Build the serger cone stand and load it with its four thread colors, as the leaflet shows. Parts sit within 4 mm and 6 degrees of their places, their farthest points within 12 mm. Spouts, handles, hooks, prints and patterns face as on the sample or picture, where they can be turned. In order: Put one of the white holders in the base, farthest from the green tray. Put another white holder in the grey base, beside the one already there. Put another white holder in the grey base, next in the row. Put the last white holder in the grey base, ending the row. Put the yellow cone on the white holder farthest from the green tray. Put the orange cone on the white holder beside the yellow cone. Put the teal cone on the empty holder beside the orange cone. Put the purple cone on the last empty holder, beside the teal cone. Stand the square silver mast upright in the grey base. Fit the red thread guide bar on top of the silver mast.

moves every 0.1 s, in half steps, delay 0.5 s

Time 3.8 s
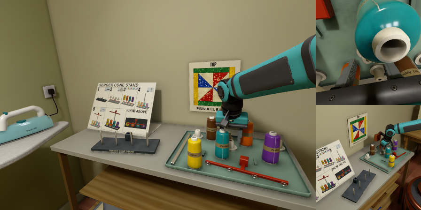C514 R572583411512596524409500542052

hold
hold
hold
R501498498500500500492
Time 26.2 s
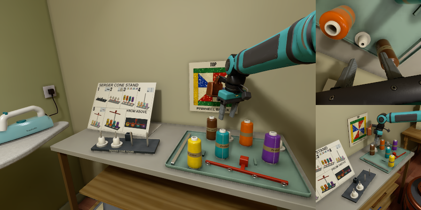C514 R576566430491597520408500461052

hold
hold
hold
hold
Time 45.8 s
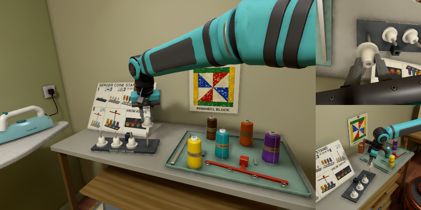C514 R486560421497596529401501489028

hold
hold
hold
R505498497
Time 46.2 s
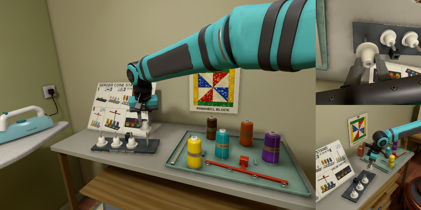C514 R485563421497596529401500489028

hold
hold
R502496499
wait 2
R502502499
R502508499
R502514499
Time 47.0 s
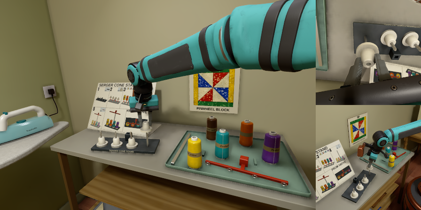C514 R485563421497596529401500489028

R503518497
R503522497
R503526497
R502536499
R502548499
R501554498
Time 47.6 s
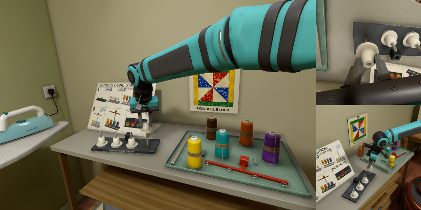C514 R485565421497596529401500489028

R501556498
R501550498
R502540499
R502528499
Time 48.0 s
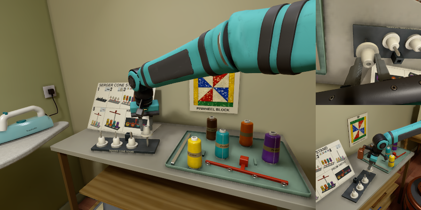C514 R485569421497596529401500489028

R502518499
hold
hold
hold
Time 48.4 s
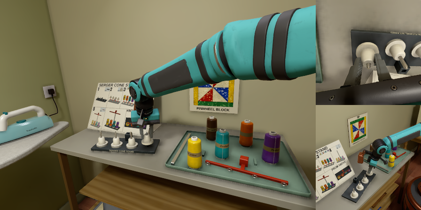C514 R485579421497596529401500489028

R501498498500500500518
hold
hold
hold
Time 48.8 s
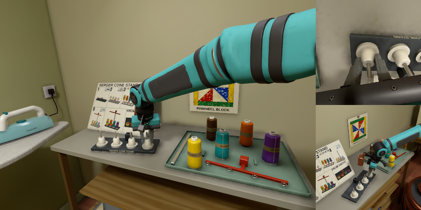C514 R485583421497596529401500489028

R503494497
R503480497
R502460499
R502430499
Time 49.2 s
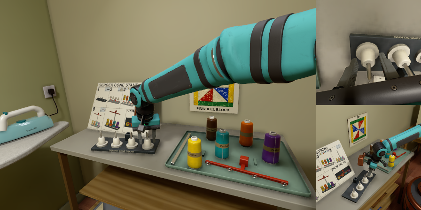C514 R485583421497596529401500489046

R503404497
R514384487
R530378473
R558398450
R583428428498502499512
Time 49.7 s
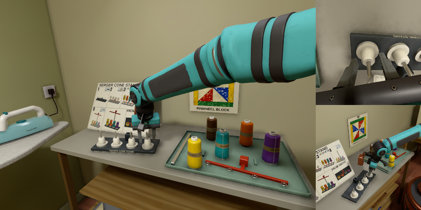C514 R485580421497596529401500489046

R599460414
R607482408498502499512
R612494405498502499500
R612498405
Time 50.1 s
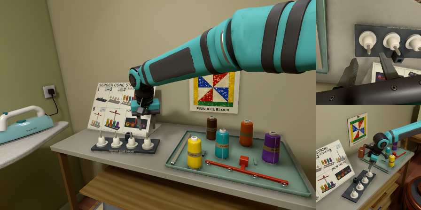C514 R487564420497596529401500489046

R610500406496502499500
R602502411
R590510424
R574520438
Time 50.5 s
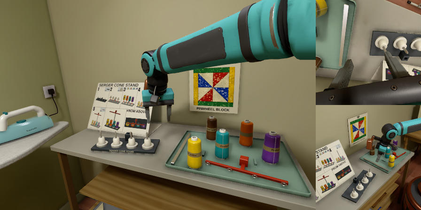C514 R501555407497596528401500490070

R549526460
R527528479
R510520493
hold
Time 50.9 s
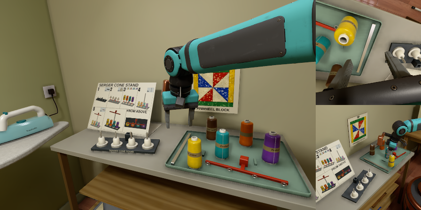C514 R519556392497596527400500490070

hold
hold
hold
hold
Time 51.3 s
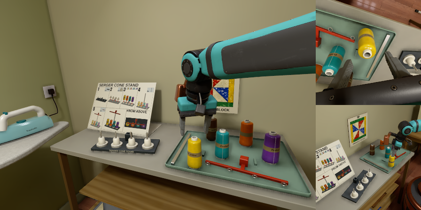C514 R529560384498596527400500491070

R499498498
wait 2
R498512499
R499526502
R499542502
R499550504
R499552504
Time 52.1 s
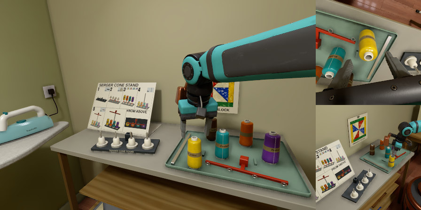C514 R529561384498596527400500491070

R499548504
R499538502
R500528500
R500516500
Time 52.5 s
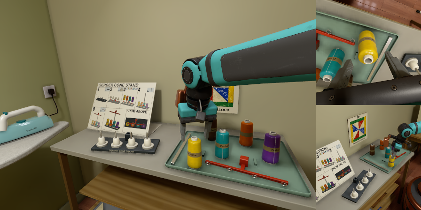C514 R529565384498596526400500491070

hold
hold
R501498498499500502467
hold
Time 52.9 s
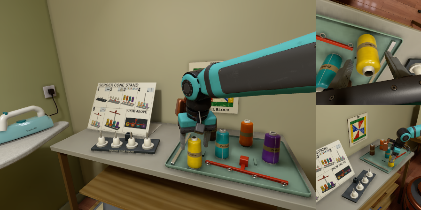C514 R529573385498596526400500491070

hold
hold
hold
hold
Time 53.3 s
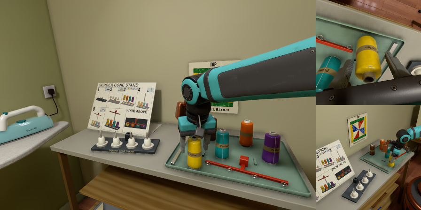C514 R529575385498596527400500491070

R501482498
R501462498
R494430500
R484406506
R462394516500498500500
R438394528500496500500
